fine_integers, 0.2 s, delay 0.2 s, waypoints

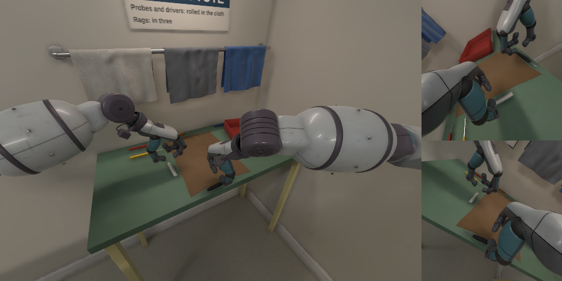R 622 -165 46, 0 0 -100, 98 20 0, 10, tips 24 36 133, 26 80 135, 9 54 93. L 756 -11 55, 1 0 -100, -23 97 -1, 12, tips 24 -35 133, 26 -81 135, 8 -54 93. Base. Head -17 33. Camera 266 -26 438, 80 -25 -54, -29 -96 0
62236,-16532,4560,19887,24317,81,1034,2424,3631,13279,2598,7981,13507,865,5430,9292,75644,-1113,5451,-3666,31151,-86,1209,2425,-3538,13309,2627,-8147,13480,831,-5428,9299,0,0,0,-2970,5757

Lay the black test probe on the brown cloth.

61959,-16767,2668,19492,24638,57,981,2417,3659,13273,2606,7826,13547,797,5438,9269,75538,-1150,5415,-3830,31135,-80,1221,2448,-3559,13281,2580,-8212,13516,805,-5434,9320,17,36,-5,-2971,5753
